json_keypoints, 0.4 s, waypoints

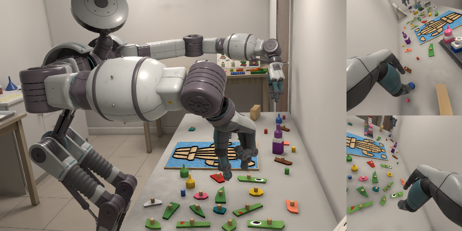R 743 -675 193, 0 0 -100, 62 78 0, 25, tips 21 26 154, 23 89 155, 9 54 93. L 910 233 131, -1 1 -100, -21 98 1, 25, tips 22 -27 153, 22 -90 155, 9 -55 93. Base. Camera 766 -1417 557, -21 93 -29, 98 20 -8
{"right": {"points": [742.7, -675.3, 312.7, 728.9, -692.6, 192.6, 756.9, -657.3, 192.8], "thumb": [21.2, 26.2, 153.5], "index": [22.5, 89.4, 154.6], "middle": [8.6, 54.0, 92.8]}, "left": {"points": [910.6, 231.8, 251.0, 905.0, 254.6, 131.2, 914.4, 210.6, 130.8], "thumb": [21.6, -26.7, 153.2], "index": [22.4, -89.6, 154.8], "middle": [8.7, -54.7, 93.2]}, "base": [0.0, 0.0, 0.000]}

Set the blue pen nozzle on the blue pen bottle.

{"right": {"points": [742.5, -675.4, 313.1, 728.7, -692.6, 193.1, 756.8, -657.3, 193.2], "thumb": [21.1, 25.7, 153.0], "index": [23.1, 89.2, 154.6], "middle": [8.6, 54.1, 93.0]}, "left": {"points": [930.6, 226.1, 179.2, 922.1, 246.2, 59.0, 940.9, 205.1, 59.3], "thumb": [22.0, -26.6, 153.2], "index": [22.4, -89.2, 154.8], "middle": [8.7, -54.8, 93.4]}, "base": [-0.1, -0.2, 0.000]}
